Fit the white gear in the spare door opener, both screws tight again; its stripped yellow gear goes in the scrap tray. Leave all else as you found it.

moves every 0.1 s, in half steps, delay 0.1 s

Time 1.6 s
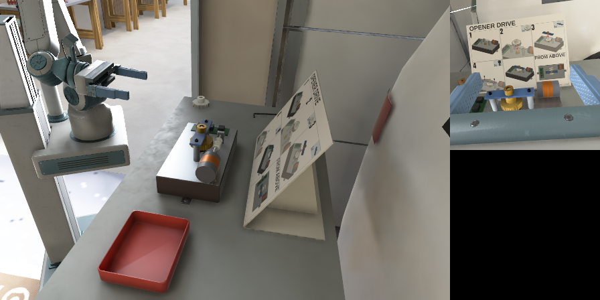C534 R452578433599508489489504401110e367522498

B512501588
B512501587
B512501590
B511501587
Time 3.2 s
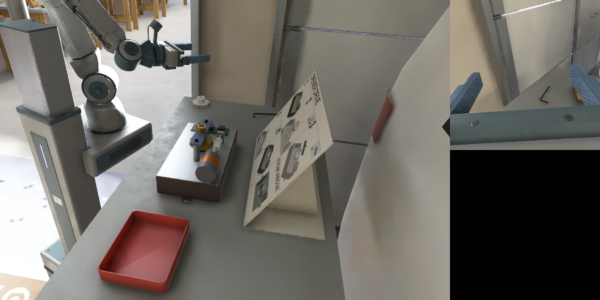C534 R482578506583508555555504416110e366524501

hold
hold
hold
hold
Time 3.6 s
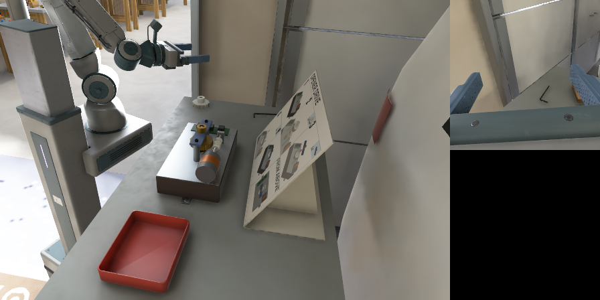C534 R482579506584508554554504416110e365524502

R502508487500500513500 B500500500
R507514473499502525500
R511518459498504536500
R513522452497506545500
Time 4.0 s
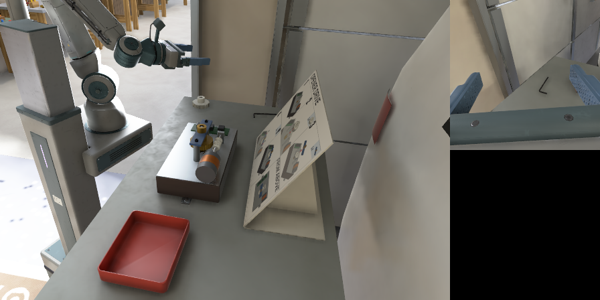C534 R482580503583518553552509415110e365524502

R516526447495508552500
R514526444495510552500
R514526444494512550500
R512524444494514550500
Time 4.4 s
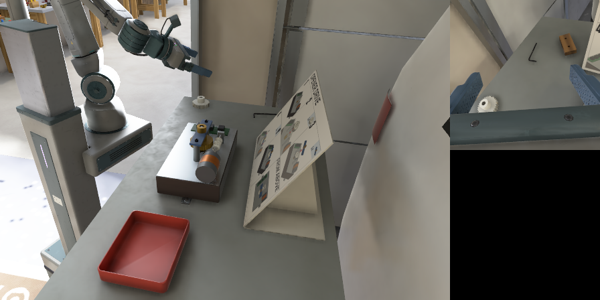C534 R486585493574548547541523412110e371522505

R511524445492516550500
R511524445492518550500
R511522445490518549500
R510522443487520548500
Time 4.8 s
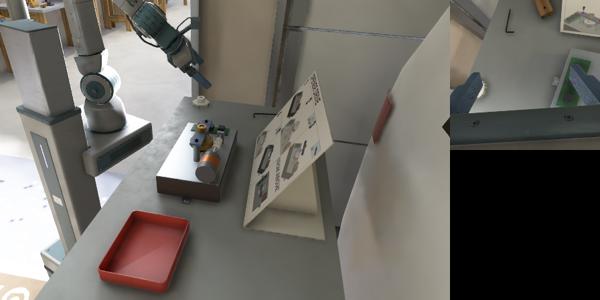C534 R488589482557574536522529407110e384520508

R510522443487522546500
R508522443487522546500
R508520443484524544500
R508518443482524543500
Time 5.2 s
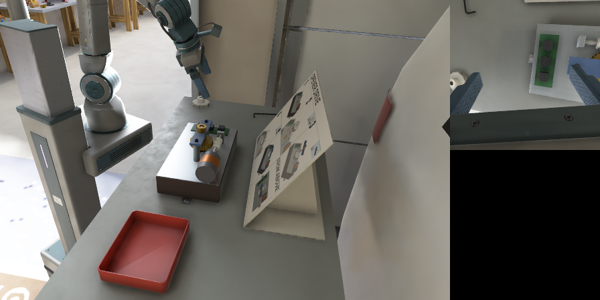C534 R490593471533592521498523403110e399520508

R508516443481524541500
R507516446480524539500
R506512457484520532500
R503508470488514522500
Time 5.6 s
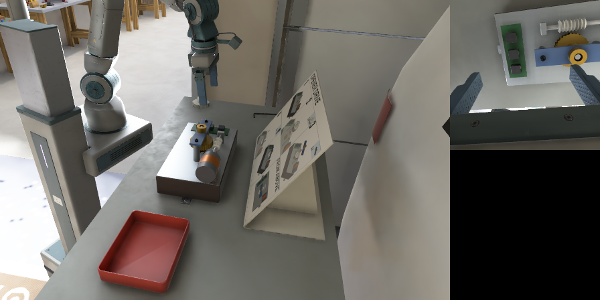C534 R492596460507600504477506403110e415523507

R501506481
R500504492497502503500
hold
hold
